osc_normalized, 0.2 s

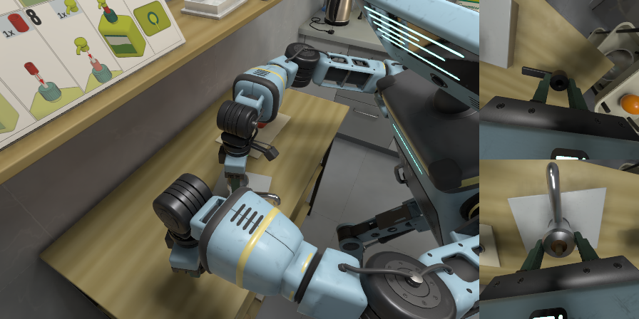R 571 2 115, 0 0 -100, 12 99 0, 58. L 649 236 130, 0 0 -100, 12 99 0, 33. Base. Camera 559 495 698, 1 -70 -71, -100 -2 0

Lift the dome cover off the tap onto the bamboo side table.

[0.000, 0.000, 0.103, 0.000, 0.000, 0.000, 0.13, 0.000, 0.000, 0.000, 0.000, 0.000, 0.000, 1.00, 0.000, 0.000, 0.000]
